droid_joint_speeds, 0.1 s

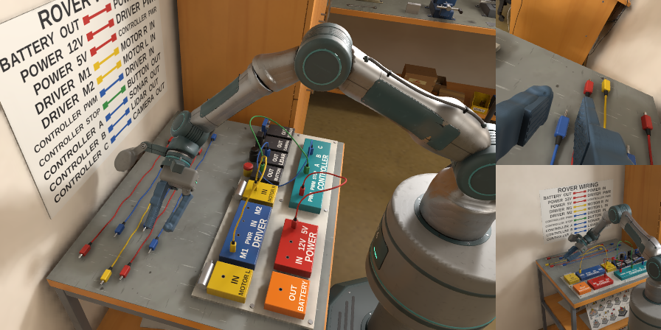R joints 0 59 76 70 67 40, 709 216 64, 5 86 -50, 99 2 14, 26. Torso joints 53. Base. Camera 391 710 726, 16 -75 -65, -97 -25 5

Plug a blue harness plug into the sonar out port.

[0.02, 0.05, -0.01, 0.02, 0.02, -0.03, 0.71, 0.000, 0.000, 0.000, 0.00]
